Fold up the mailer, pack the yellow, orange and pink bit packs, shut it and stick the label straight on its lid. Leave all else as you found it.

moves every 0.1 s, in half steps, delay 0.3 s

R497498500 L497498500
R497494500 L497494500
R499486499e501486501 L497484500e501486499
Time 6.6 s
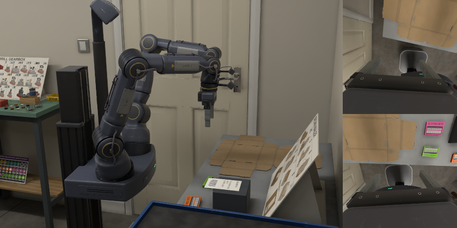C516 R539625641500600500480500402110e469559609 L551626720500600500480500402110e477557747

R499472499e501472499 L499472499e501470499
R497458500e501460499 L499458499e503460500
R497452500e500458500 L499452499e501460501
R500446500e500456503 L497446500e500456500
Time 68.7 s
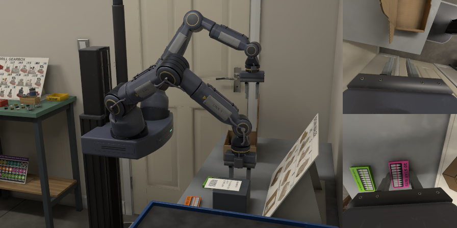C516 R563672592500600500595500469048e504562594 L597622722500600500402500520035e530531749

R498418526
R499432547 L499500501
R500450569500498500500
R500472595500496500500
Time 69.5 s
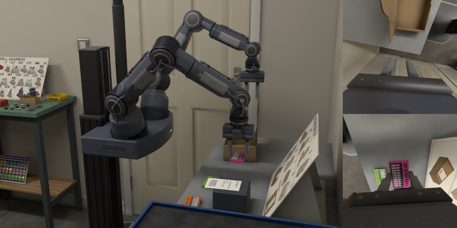C516 R563649610500600499596500471048e499546604 L597622722500600500402500520035e530531749

R505496616501496501500
R512496617501496499500e536506546
R518496617501496499500
R523496614
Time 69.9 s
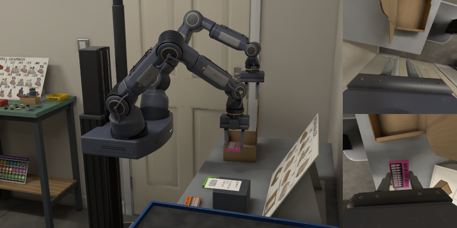C516 R564647635499600500596500474048e504544614 L597622722500600500402500520035e530531749

R526498614500496500500
R529498611500496500500
R530498613500496500500
R530496610501496499500
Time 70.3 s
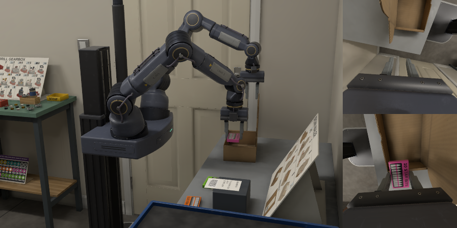C516 R568647660500600500597500476048e513547627 L597622722500600500402500520035e530530749

R526496600
R515498568501498499500
R505498524
hold
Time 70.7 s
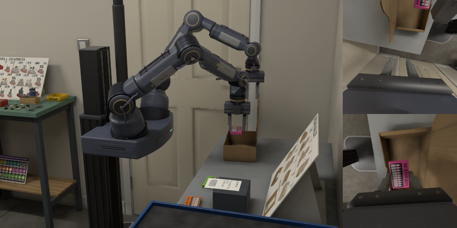C516 R575647684500600500598500479048e521553643 L597622722500600500402500520035e530530749

R497498497
hold
hold
R499498499
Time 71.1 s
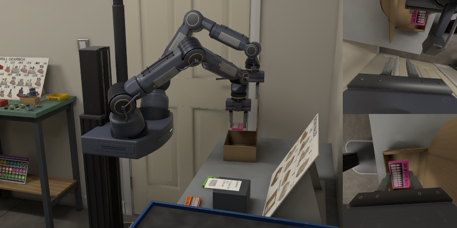C516 R576647689500600500598500479048e521554645 L597622722500600500402500520035e530530749

hold
R500514497
R503544497
R504566496500502500500
R504568496
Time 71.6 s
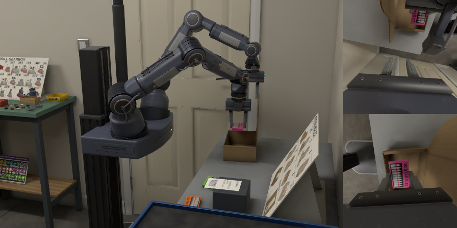C516 R576648689500600500598500479048e522554645 L597622722500600500402500520035e530530749

R503566497
R500560497
R499550499
R499532499
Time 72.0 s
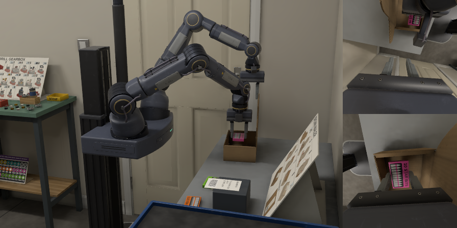C516 R578662689499600500598501479048e526562647 L597622722500600500402500520035e530530749

R499516499500500500513
hold
hold
hold
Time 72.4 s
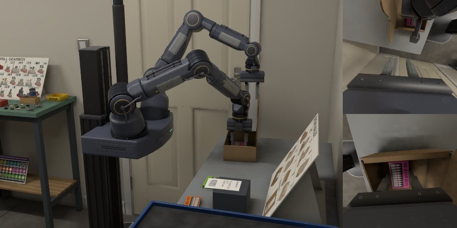C516 R578671689499600500598501478048e528567648 L597622722500600500402500520035e530530749

hold
hold
hold
hold
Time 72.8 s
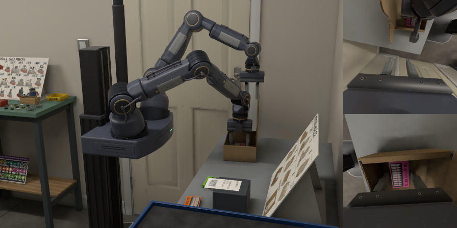C516 R578671689499600500598501478061e529567648 L597622722500600500402500520035e530530749

R493448499
R489402497500500500518
R484390485
R480408466499502501500
R475432437496506501500e464454451
R469454414494508503500
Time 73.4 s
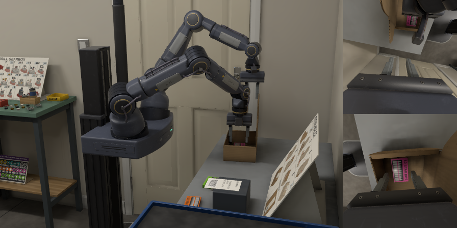C516 R576658688500600500598500479061e523557645 L597622722500600500402500520035e530530749

R467470396494510503500
R465478386494510503500
R464482382494510503500
R462484380493510504500
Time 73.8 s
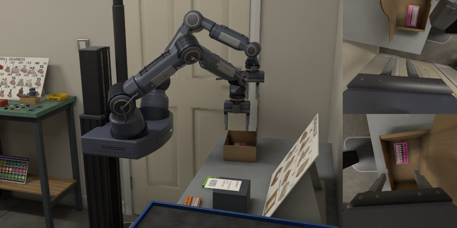C516 R571645674499600497597501474079e515547634 L597622722500600500402500520035e530531749

R461486382493510504500
R461492382493510504500
R463498386494510503500
R461504382494512503500
